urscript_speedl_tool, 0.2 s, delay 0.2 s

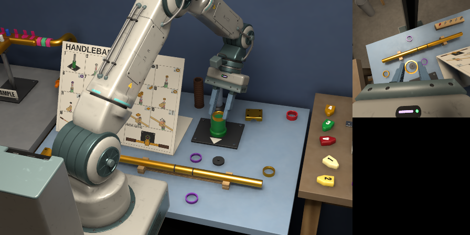R 66 896 1125, -27 85 -45, -85 1 53, 34. Base. Camera 1860, -4 63 78, 100 6 0

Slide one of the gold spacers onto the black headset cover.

speedl(in_tool([-0.083, 0.099, -0.179, 0.00, 0.00, 0.00]), a=5)
rq_move(255)
set_base([0.000, 0.000, 0.00])
